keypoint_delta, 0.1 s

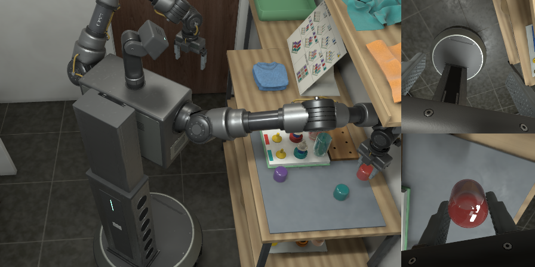R 640 1309 939, 0 100 1, 56 0 -83, 48. L -16 1172 1376, 0 100 0, 85 0 -52, 110. Base. Camera 1458, 2 76 64, 100 -2 0

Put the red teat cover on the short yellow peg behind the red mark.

R475469522502500495497500503 L500500500 B500500500
